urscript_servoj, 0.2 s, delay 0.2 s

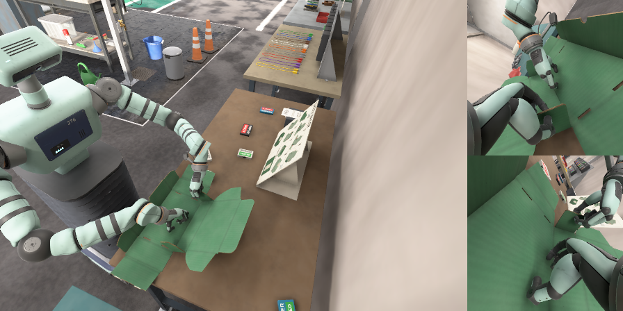R joints 67 29 -64 80 71 -54 2, 564 17 802, 26 -8 -96, 31 95 1, 25, tips 16 13 90, 14 64 91, 5 37 62. L joints 51 38 -27 86 95 -84 -20, 576 141 864, 18 1 -98, -25 97 -3, 0, tips 12 -26 91, 17 -38 90, 5 -39 52. Torso joints 219. Base. Camera 942 -302 1695, -31 62 -72, 88 48 4
servoj([1.1643, 0.5015, -1.1095, 1.4003, 1.2332, -0.9511, 0.0291]) # right
rq_move(175) # right
set_thumb([0.016, 0.013, 0.090]) # right
set_index([0.014, 0.064, 0.091]) # right
set_middle([0.005, 0.037, 0.062]) # right
servoj([0.8868, 0.6586, -0.4792, 1.4972, 1.6543, -1.4599, -0.3546]) # left
rq_move(255) # left
set_thumb([0.012, -0.026, 0.091]) # left
set_index([0.017, -0.038, 0.090]) # left
set_middle([0.005, -0.039, 0.052]) # left
set_torso([0.219])
set_base([0.000, 0.000, 0.0000])

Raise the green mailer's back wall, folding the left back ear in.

servoj([1.1557, 0.4875, -1.1139, 1.3648, 1.2258, -0.9284, 0.0035]) # right
rq_move(174) # right
set_thumb([0.016, 0.013, 0.091]) # right
set_index([0.014, 0.064, 0.093]) # right
servoj([0.8412, 0.6645, -0.5556, 1.6444, 1.4678, -1.4540, -0.1380]) # left
set_thumb([0.016, -0.034, 0.086]) # left
set_index([0.019, -0.030, 0.083]) # left
set_middle([0.005, -0.038, 0.053]) # left
set_torso([0.218])
set_base([0.000, 0.000, -0.0001])
